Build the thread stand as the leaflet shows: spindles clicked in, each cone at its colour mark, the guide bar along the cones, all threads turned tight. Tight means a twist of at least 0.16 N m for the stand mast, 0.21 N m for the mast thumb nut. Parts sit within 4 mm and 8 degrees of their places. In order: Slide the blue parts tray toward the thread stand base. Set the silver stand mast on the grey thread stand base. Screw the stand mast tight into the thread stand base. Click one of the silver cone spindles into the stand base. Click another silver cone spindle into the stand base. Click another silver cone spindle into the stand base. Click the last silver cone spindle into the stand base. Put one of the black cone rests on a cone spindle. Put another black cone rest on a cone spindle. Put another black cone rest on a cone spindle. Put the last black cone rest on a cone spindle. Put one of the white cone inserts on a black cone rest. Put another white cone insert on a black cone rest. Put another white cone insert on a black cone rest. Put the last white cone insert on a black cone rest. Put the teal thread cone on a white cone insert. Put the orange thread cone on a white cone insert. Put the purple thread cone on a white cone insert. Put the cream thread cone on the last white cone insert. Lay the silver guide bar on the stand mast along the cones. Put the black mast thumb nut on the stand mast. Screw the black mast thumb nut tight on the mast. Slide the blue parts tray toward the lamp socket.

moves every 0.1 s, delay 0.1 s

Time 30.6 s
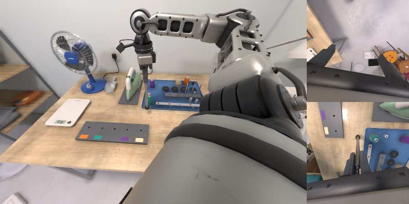C545 R489566350501600500474500597011e558514344 L374533217500600500436500423110e413485157 E449545

R461501477500481501500
R460502476500481500500e459484504
R457503473500482500500e453484501
R456504470500484500500
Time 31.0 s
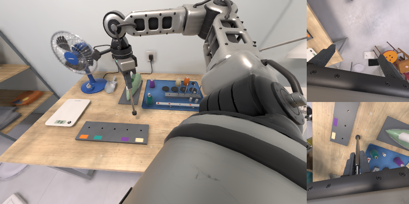C545 R473567341501600500450500587011e545509346 L374533217500600500436500423110e413485157 E449545

R458506468500486501500
R461506470500488501500
R470505476500491501500
R479504482500495500500
